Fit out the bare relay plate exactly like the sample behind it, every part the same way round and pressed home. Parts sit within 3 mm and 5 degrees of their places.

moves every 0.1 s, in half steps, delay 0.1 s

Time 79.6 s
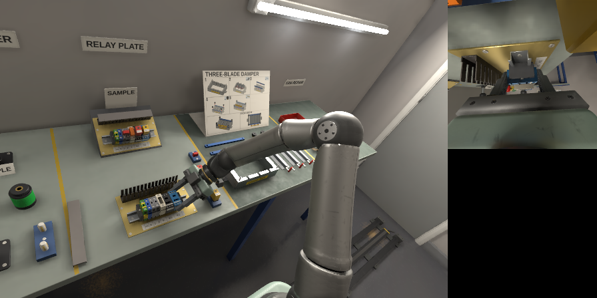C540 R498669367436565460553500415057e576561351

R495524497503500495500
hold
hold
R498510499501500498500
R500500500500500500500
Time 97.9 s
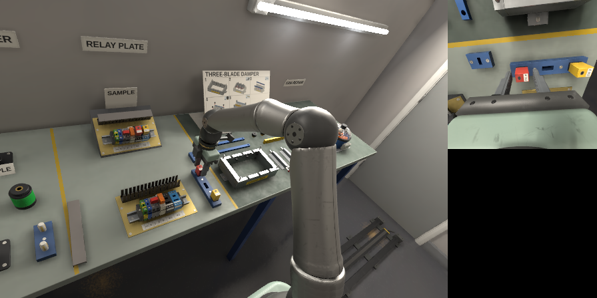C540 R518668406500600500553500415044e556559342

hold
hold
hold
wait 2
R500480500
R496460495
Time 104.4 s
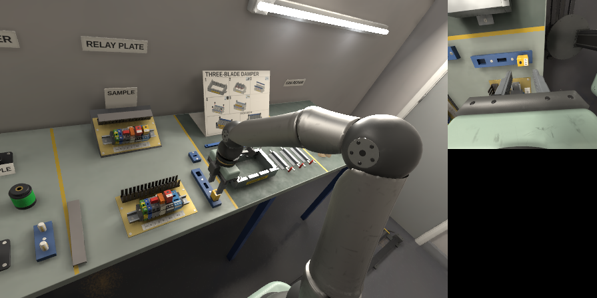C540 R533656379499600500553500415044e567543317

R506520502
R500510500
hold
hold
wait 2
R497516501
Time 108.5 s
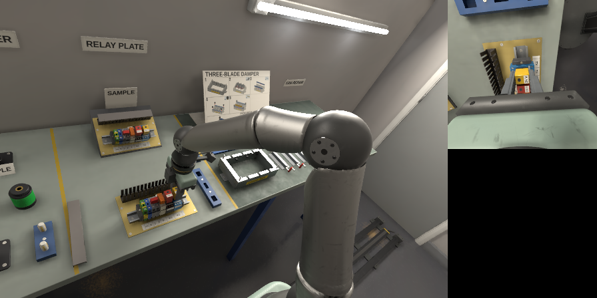C540 R499660368500600500553500415027e553547320

hold
hold
R500518500
R500522500
R500526500
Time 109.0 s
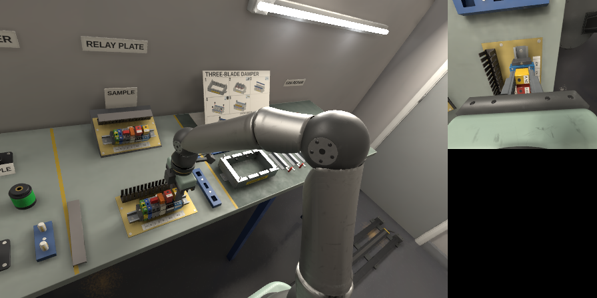C540 R499661368500600500553500415027e553547320

R500528500
hold
hold
R500514500
R500500500
R500498500
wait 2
R500500500500500500510
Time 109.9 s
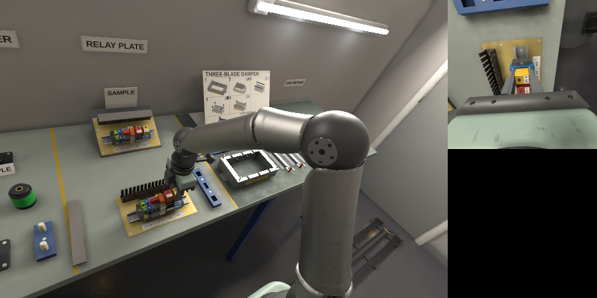C540 R499661368500600500553500415027e553547320

R500500500500500500509
hold
hold
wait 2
R500480500
R493460496500496500500
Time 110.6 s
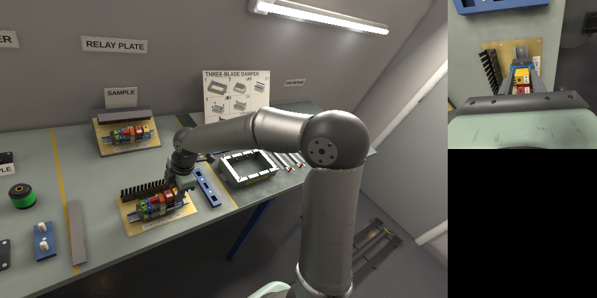C540 R500661368500600500553500415036e554547319

R463462480500474500500
R429476462500452500503
R413488454500440500500
R410496451500436500500
R405502451500436500500
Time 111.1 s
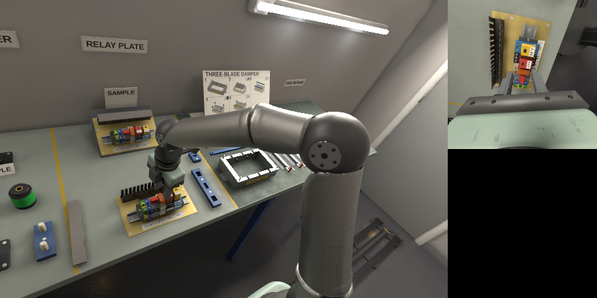C540 R484653359500600500581500441039e549549319

R405502451500436500504
R408502450500434500500
R406504449500434500500
R405508451500436500500
R407516452500438500503e440548517
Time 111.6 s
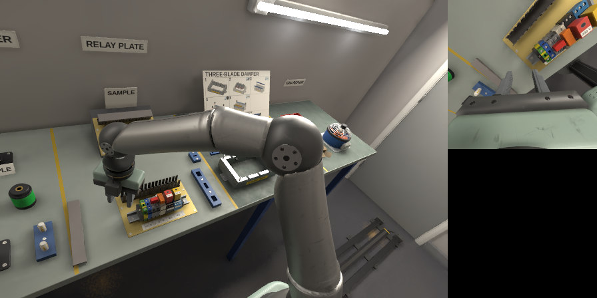C540 R457654345500600500600500501043e534558322

R413538454499440502500
R424558459499446502500
R447562471502464501500
R471556485502482501500
R491538496499492502500
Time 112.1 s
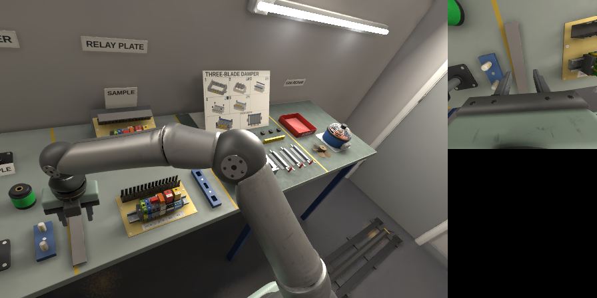C540 R437666335500600500589499546046e519572325

R498522499
R500508500
R500502500
hold
hold
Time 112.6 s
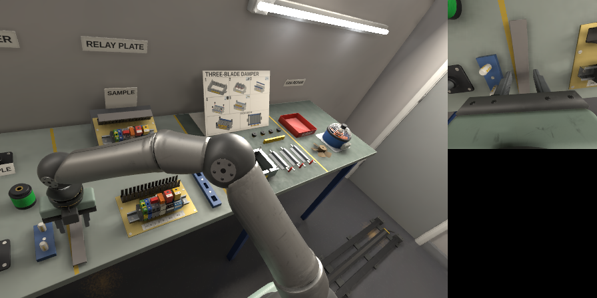C540 R437671335500600500588500548046e518573326

hold
R500510500
R500520500500502500500
R500524500
R500518500
R500512500
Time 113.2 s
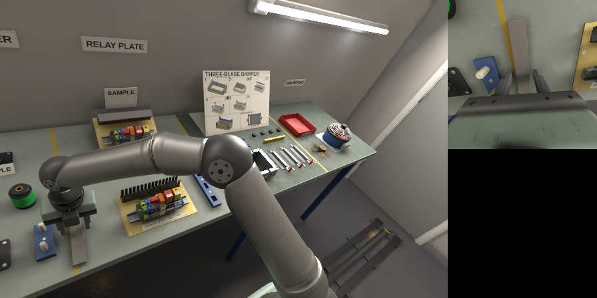C540 R437675335500600500588500547046e517575326

R500506500500500500474
hold
hold
hold
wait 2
R500480500
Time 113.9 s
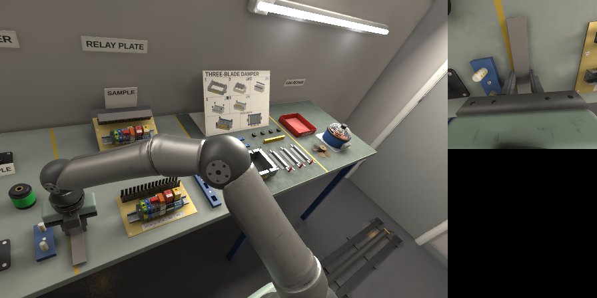C540 R437676335500600500588500547029e516575326

R504458505500504500500
R522442522500522500500
R541440542500542500500
R556454557501556498500
R560476562501562498500
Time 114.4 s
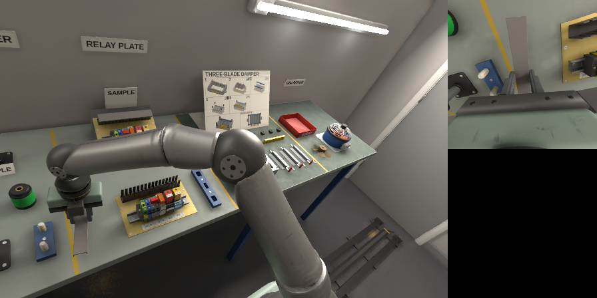C540 R443663341500600500597500526029e525566325

R561486563500562500500e539474510
R562488566500564500500
R560490565500564500500
R561492563500562500500
R563490564500562500500
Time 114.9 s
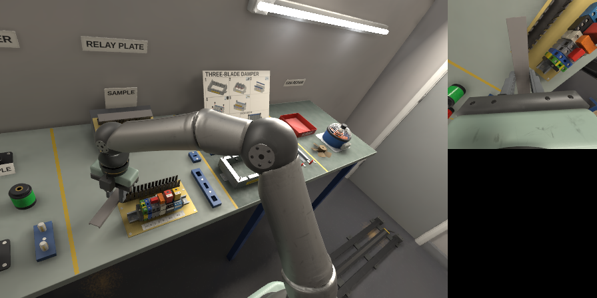C540 R460659359500600500594500465029e535559326

R561490563500564500500
R561490563501564498500
R558494561501560498500
R541514542500542500500
R522534522500520500500
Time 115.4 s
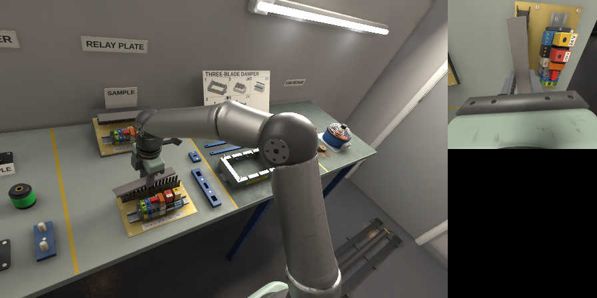C540 R477658376500600500558500419029e540557328

R506532509500508500500
R501520503
hold
hold
hold
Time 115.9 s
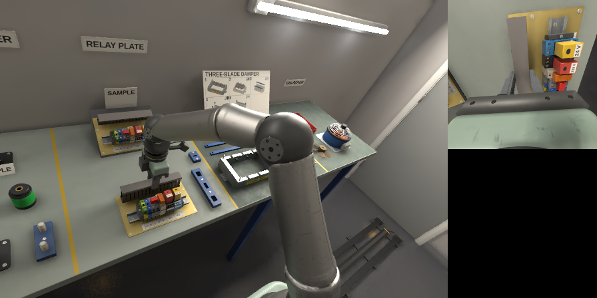C540 R479663378500600500553500415029e539558329

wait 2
R500504500
R501508498
R501512498499500497500
R500516500
R500518500
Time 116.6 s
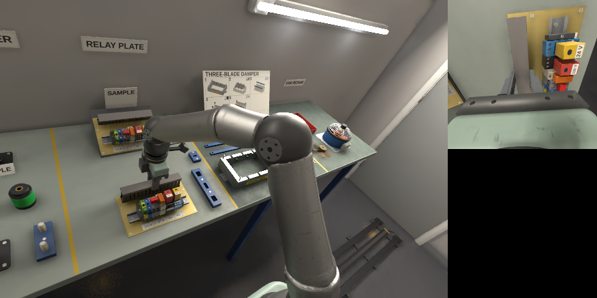C540 R479665378501600500553500415029e538559330

R500518500
R501524498
R501528498
R499528497
hold
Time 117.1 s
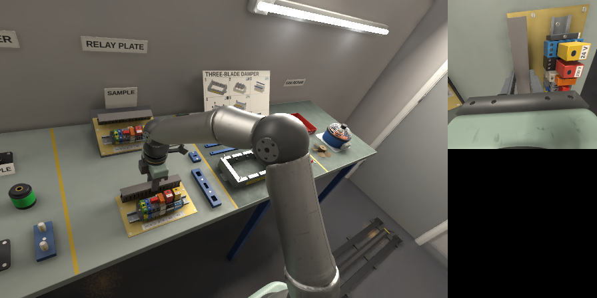C540 R479667378500600501553500415029e538559330

hold
R500512500
R500500500
R500498500
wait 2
R498498499500500500510
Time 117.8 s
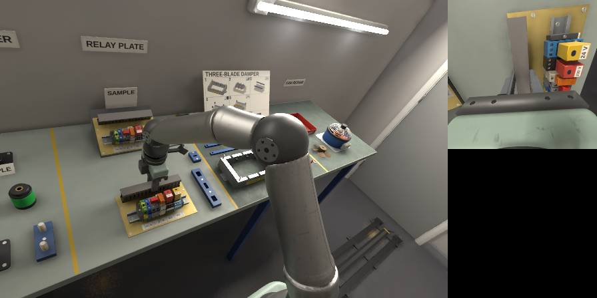C540 R479667378501600500553500415029e538559330

R500500500
hold
hold
hold
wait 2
R500484500e511496502
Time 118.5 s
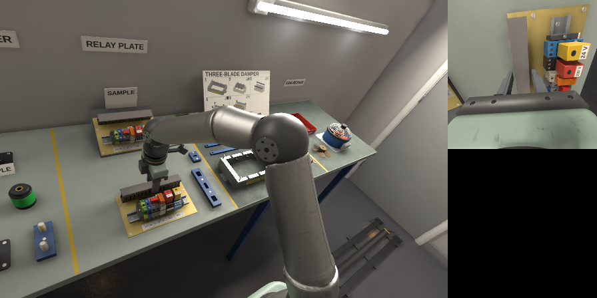C540 R479667378501600500553500415039e538559330

R502464501500500500507e517488497
R511438505
R521418512500500500515
R532410521
R538414526498500499514
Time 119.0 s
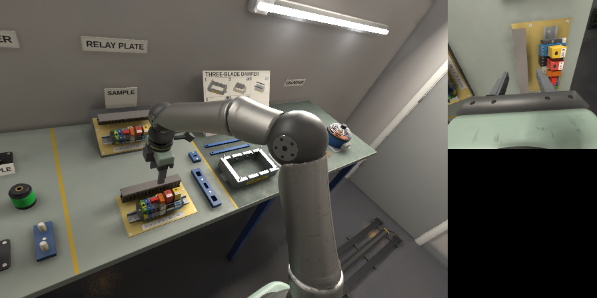C540 R483649380500600501553500415059e545553326

R543418526
R543422526500500500507
R535438523
R523456516
R512478508
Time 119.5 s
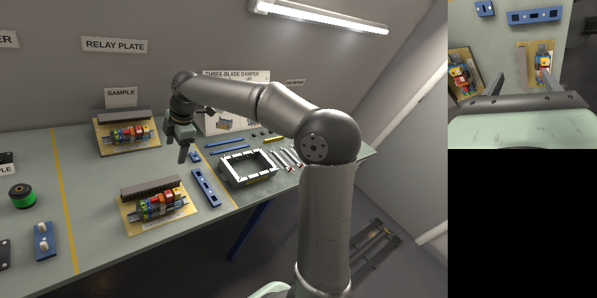C540 R493630387500600500553500415080e553549323

hold
hold
hold
hold
R500500500
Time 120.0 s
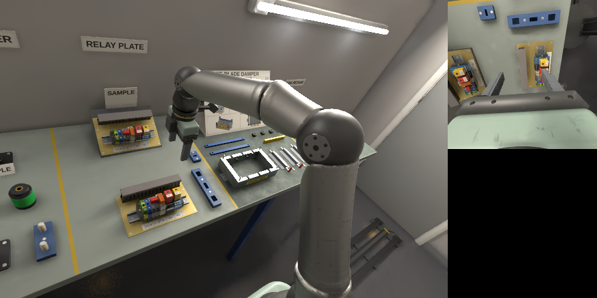C540 R494629387501600500553500415080e553548323

hold
hold
hold
hold
hold
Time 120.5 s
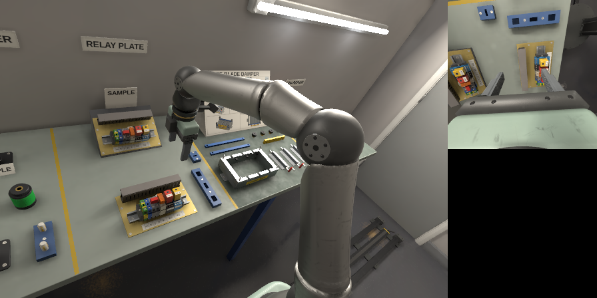C540 R494629387501600500553500415080e553548323

done
